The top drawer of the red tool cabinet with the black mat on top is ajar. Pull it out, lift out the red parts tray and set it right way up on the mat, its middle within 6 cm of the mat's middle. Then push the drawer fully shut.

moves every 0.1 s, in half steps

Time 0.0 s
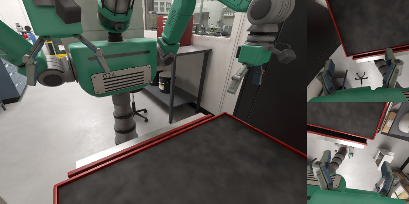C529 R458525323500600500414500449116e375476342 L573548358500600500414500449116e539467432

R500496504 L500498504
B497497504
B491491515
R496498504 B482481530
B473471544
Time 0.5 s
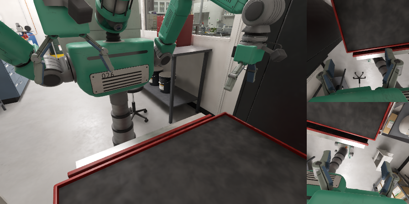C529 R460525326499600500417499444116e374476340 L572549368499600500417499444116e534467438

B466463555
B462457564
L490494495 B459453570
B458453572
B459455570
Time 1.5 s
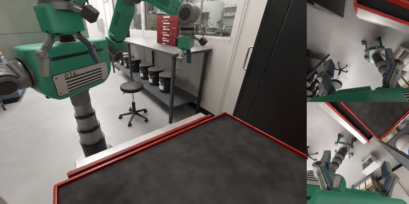C529 R450525340500600500448500415116e370476320 L535548425500600500448500415116e473467475

hold
hold
hold
hold
hold
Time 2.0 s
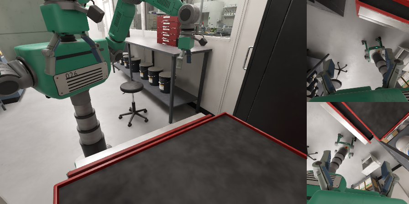C529 R452525342500600500448500414116e370475320 L537548427500600500448500414116e472467476

hold
hold
hold
hold
hold
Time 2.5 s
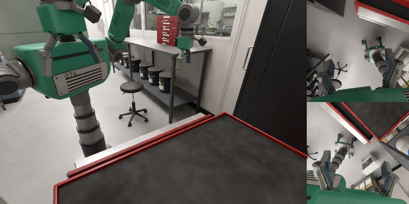C529 R451525341500600500448500414116e369476319 L536548426500600500448500414116e471467475

L503514482498506500460
L509534457498514498460
L515552435498520496460
L518560422498524496500
L517564416496526496500
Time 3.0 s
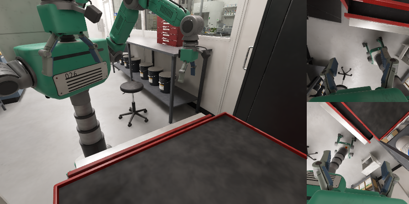C529 R451525341500600500448500414116e369476319 L539560411501600499435500424092e478474466

L517564414494526496460
L517564414494526496460
L517566416496526494460
L517566416496526494460
L518568418494526496460
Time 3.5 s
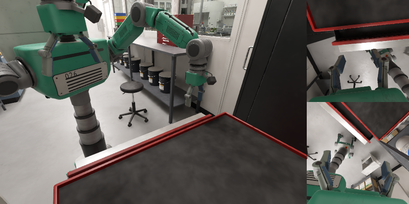C529 R451525341500600500448500414116e369476319 L544578387503600495419500442058e487493451

L515572433494522496460
L510576453496514496460
L506578475498508496464
L503576492
L500568500
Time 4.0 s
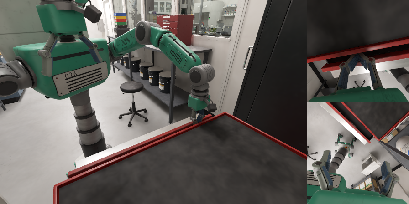C529 R451525341500600500448500414116e369476319 L546600377504600493413500450000e492512442

L496558506
L488538521
L479518538
L466502557500500500500
L452502580
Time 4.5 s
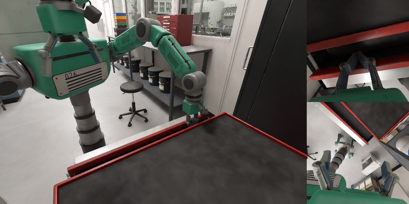C529 R451525341500600500448500414116e369476319 L542607385505600492413501450000e493509444

R498496506 L443502595504500504500
L440500603
L438500603504500504500
L440500603504500504500
L440500603504500506500
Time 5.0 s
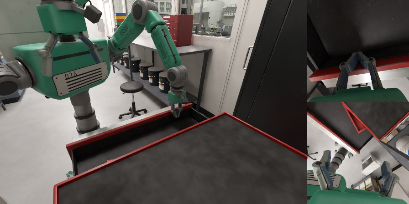C529 R451525341500600500448500414116e369476319 L527607411503600495413500450000e489490456

L440498603506500504500
L440498603506500504500
L440498601504500504500
L444498597504500504500
L449498586504500504500
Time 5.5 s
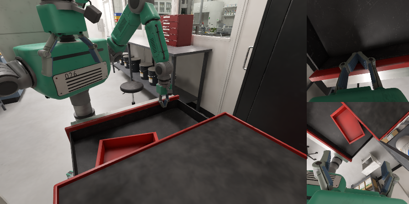C529 R451525341500600500448500414116e369476319 L512608436501600498413500450000e484479466

L461498565
L475498544502500502500
L488496521
hold
hold
hold
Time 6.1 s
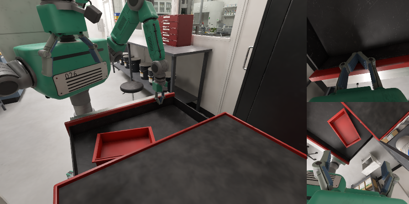C529 R451525341500600500448500414116e369476319 L508608443500600499414500450000e482476469

R502516520496492500460 L500472502
R509540537492484501460 L500446502
R514560555488476501460 L498430506500500500500
R517572563486470501460e556500520 L493434515502500502500
R520578569484468503460e564502525 L482450531511500507500
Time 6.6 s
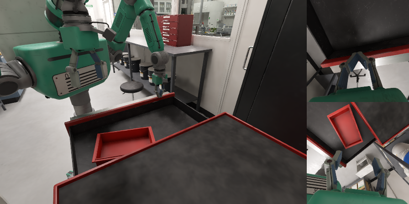C529 R454538351499600492463492407076e377475322 L507595444500600500414500450000e475469476

R520580569484468501466e569502533 L470472551521500512500
R520580569486468501500e571502538 L463488565525500516500
R519578567486468501500e576504544 L458496572527500516500
R519580567484468501500e578508552 L459510567525500516500
R517580567484468501500e579514556 L466526555521500512500
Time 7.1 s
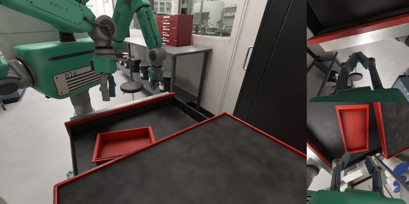C529 R460560369501597477493477403042e397475334 L498592460487597521414500450000e471466476

R517576563486466501500 L479548536513500507500
R516572555486468501500 L489560515
R513572541488474501500 L494554504502500502500
R510572529492482501500e557530538 L498540502
R507578515e552538522 L498520500
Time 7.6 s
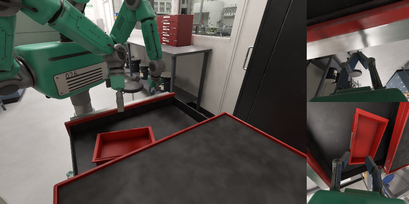C529 R465581382506594466518466408042e415481349 L496606465483595527414499450000e479475467

R504580502e545540514
R500564494e533534507
R497542492500498498500e522524502
R498520494
hold
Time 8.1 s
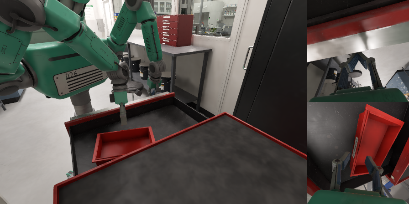C529 R466597381507594466519465408042e423488352 L495607465484595527414500450000e480475467

hold
hold
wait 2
R494494498 L496494498
hold
hold
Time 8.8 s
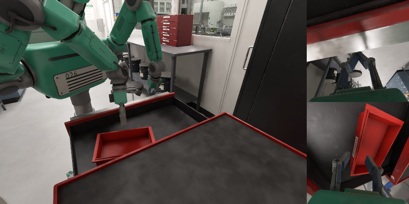C529 R466596381507594466519465408042e422487351 L495606465484595527414500450000e479475467

hold
hold
R498514496
R500532494
R499542492
R499542492
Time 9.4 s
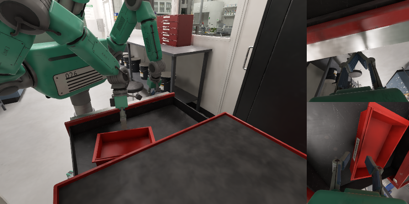C529 R466602380507594466519465408042e425490353 L495606465484595527414500450000e479475467

R499542490502500500500e522532496
R499542492e522534494 L496496498
R499536492
R498526494500500500500
R498514496
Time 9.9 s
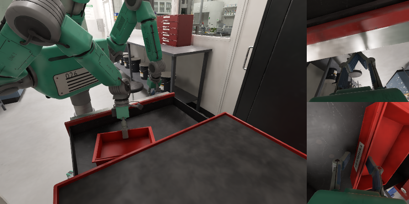C529 R466613378507594467519466408042e430497353 L495606465484595527414500450000e479475467

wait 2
R496496500500500500460
R496496500500500500460
R498496500500500500460
hold
R498498500500500500462
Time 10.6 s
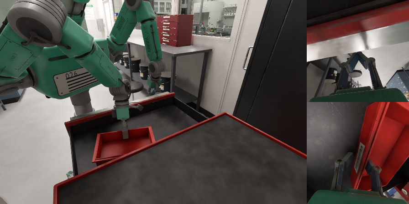C529 R466614378506594467519466408016e430497353 L495606465484595527414500450000e479475467

hold
hold
R496498498
R496494500
R493480507
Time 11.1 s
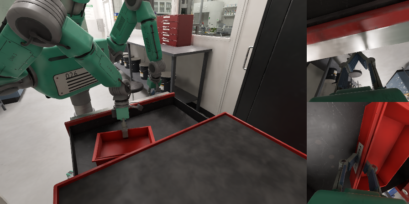C529 R466613379506594467519467408005e430497353 L495606465484595527414500450000e479475467

R489458515
R489434515498500498500e473464494
R491414513e465458487
R492404505e458456481
R496404500e456458481
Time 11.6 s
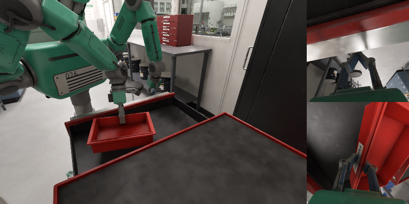C529 R464594382507594467519466408005e422487351 L495606465484595527414500450000e479475467

R498408498e459464483
R498414498e463470487
R498434500
R498456500
R498476500
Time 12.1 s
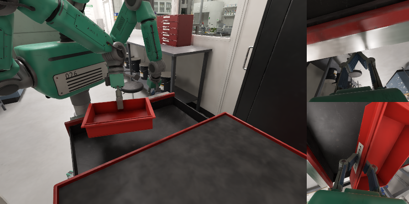C529 R464577382507594467519467408005e413479348 L495606465484595527414500450000e479475467

hold
hold
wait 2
R513498481498498498500
R531498461498494498500
R550498442498490500500e509526463
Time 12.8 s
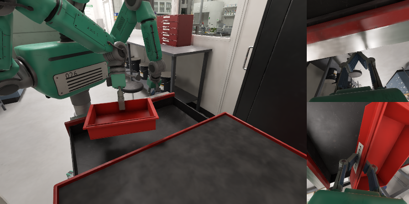C529 R468577378508594467521466408005e412480346 L495606465484595527414500450000e479475467

R561498429498486500500
R568500424498486498500
R570498422498486498500e511536463
R570496422498486498500
R570498420498486498500
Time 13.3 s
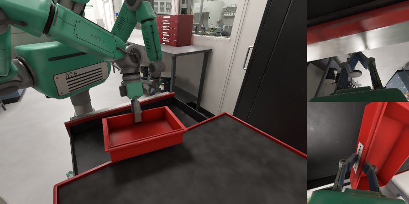C529 R486578357511594469534467412005e415489335 L495606465484595527414500450000e479475467

R570498422498486496500
R570498422498486496500e518546474
R570496422498486496500e522550476
R570498422498486498500e525550484
R570498422498486498500e529552492
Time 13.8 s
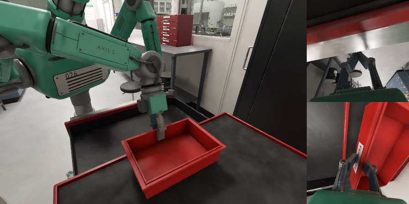C529 R506579335516594471545467417005e419501328 L495606465484595527414500450000e479475467

R570498424498486496500
R567496428496486496500
R563498435496486496500
R552510448498488496500
R537522461498492496500
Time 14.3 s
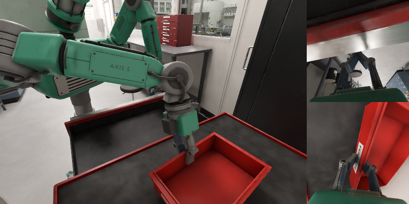C529 R523581316519594473555466423005e428515330 L495606465484595527414500450000e479475467

R520528480
R507526493498498498536
R500514502
hold
hold
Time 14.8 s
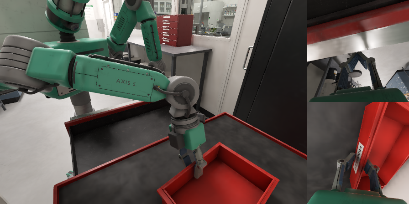C529 R526587313521594472556466425028e431520331 L495606465484595527414500450000e479475467

hold
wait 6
R496498502
hold
hold
hold
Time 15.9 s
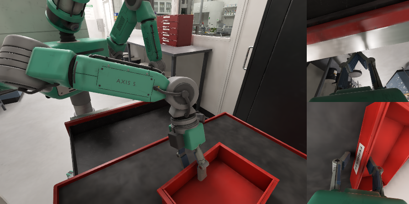C529 R526587313521594472556465425042e430520331 L495606465484595527414500450000e479475467

R494472504e500502500 L507498485
R491448509 L520500468
R489430509 L528500452498500496500
R483424511500500500528 L533498439494500494500
R465430513 L546498420489500493500
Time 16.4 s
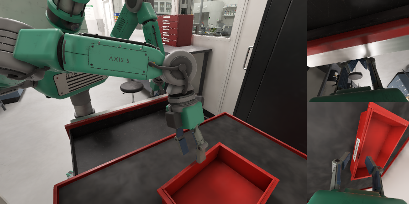C529 R523572316521594472556465425042e428513330 L502607454486596524414500450000e480477464

R445444510 L551498412487500493500
R424454508e441448461 L555498405487500491500
R412460509e432450457 L555496405487500491500
R407462511e429452462 L553496408487500491500
R409462513e429456470 L553496408487498493500
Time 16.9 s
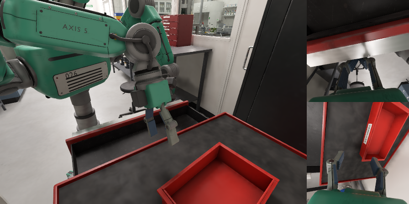C529 R502561320522593472556464425070e410497321 L516607430492599514414500449000e484483459

R411464513e432464473 L551496410487498493500
R419468511 L553496410485500491500
R438476507 L553496410487500491500
R458484505 L553496410487500491500
R480492504 L553496410485500491500
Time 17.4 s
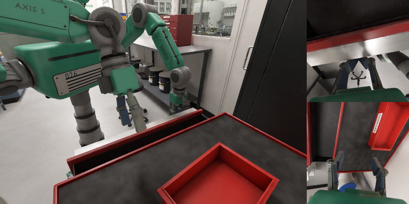C529 R486555322522594472556465425070e394488316 L530607406499600502414500449000e489494452

L551496412485500491500
R498496502 L548494418487500493500
L542494428489500493500
L532496445492500495500
L523496460
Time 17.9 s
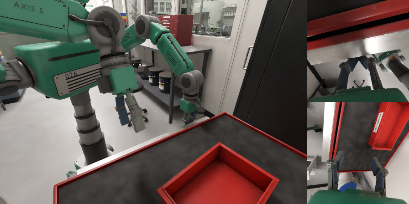C529 R486555322521594472556465425070e393488316 L541607386504600493414500449000e492506446

L516498473498500498500
L511498481
L506498494
hold
hold
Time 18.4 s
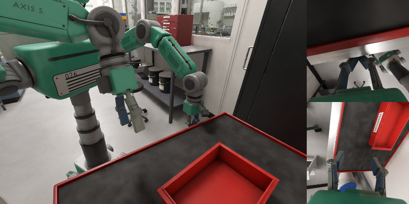C529 R486555322521594472556465425070e393488316 L543607382504600493414500449000e492510443

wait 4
R500496506 L498498506
hold
hold
L500496504
hold
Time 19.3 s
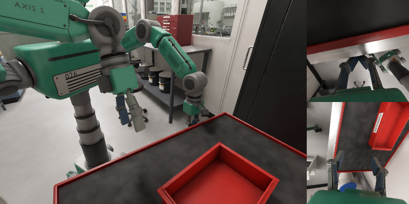C529 R486555322521594472556465425070e393488316 L543607383505600493414500449000e493510444

L493494513
L482490530
L474476546
L466460555
L466442557500500500540
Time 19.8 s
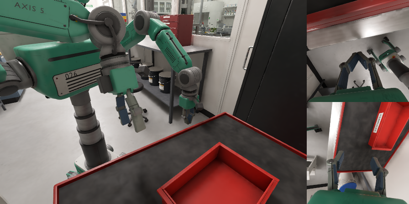C529 R486555322521594472556465425070e393488316 L539603391505600492414500449000e490499449

L470426551500500500540
L475418542500500500540
L477418538500500502540
L482430531500500502540
L488448523500500502540
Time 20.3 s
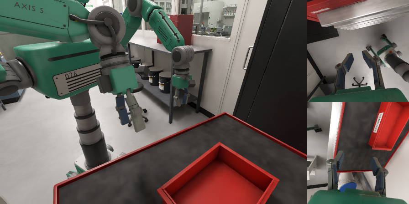C529 R486554322521594472556465425070e393488316 L532583402505600492414500449039e483481460

R500498502 L493468515500500500531
L497486508
hold
L498498502
hold
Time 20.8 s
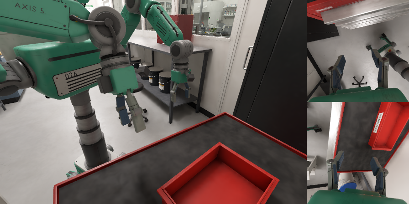C529 R486555322521594472556465425070e394488316 L531580404505600492414500449069e481479462

hold
hold
hold
hold
hold
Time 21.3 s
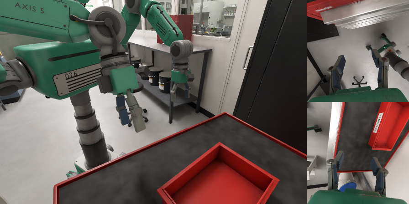C529 R486555322521594472556465425070e394488316 L531580403505600492414500449069e481479462

done
